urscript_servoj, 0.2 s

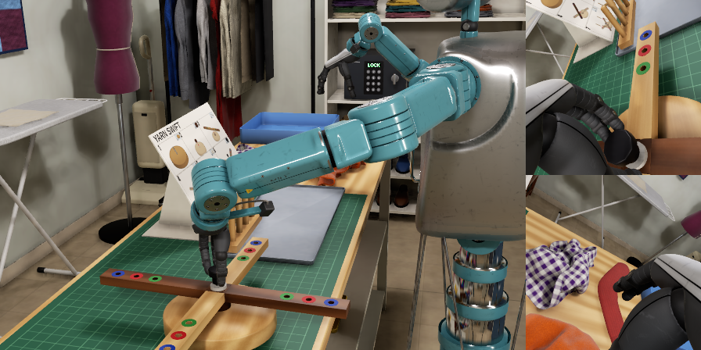R joints 57 50 -22 116 47 -107 42, 505 -335 276, 0 0 -100, 98 -20 0, 96, tips 15 -12 123, 21 106 124, 4 106 125. L joints 88 90 -101 65 136 -65 -84, 370 603 112, -4 1 -100, -72 70 3, 42, tips 16 -18 124, 24 -76 125, 6 -75 125. Torso joints 321. Base. Camera -201 1489 624, 45 -84 -30, -89 -46 -3
servoj([0.9928, 0.8762, -0.3810, 2.0226, 0.8276, -1.8609, 0.7391]) # right
rq_move(0) # right
set_thumb([0.015, -0.012, 0.123]) # right
set_index([0.021, 0.106, 0.124]) # right
set_middle([0.004, 0.106, 0.125]) # right
servoj([1.5375, 1.5751, -1.7637, 1.1393, 2.3679, -1.1418, -1.4639]) # left
rq_move(142) # left
set_thumb([0.016, -0.018, 0.124]) # left
set_index([0.024, -0.076, 0.125]) # left
set_middle([0.006, -0.075, 0.125]) # left
set_torso([0.321])
set_base([0.000, 0.000, 0.0000])

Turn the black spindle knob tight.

servoj([1.4748, 1.7390, -1.7111, 1.4417, 2.1677, -0.7845, -0.8918]) # left
rq_move(140) # left
set_thumb([0.016, -0.017, 0.124]) # left
set_index([0.023, -0.076, 0.125]) # left
set_middle([0.006, -0.076, 0.125]) # left
set_base([0.000, 0.000, 0.0002])
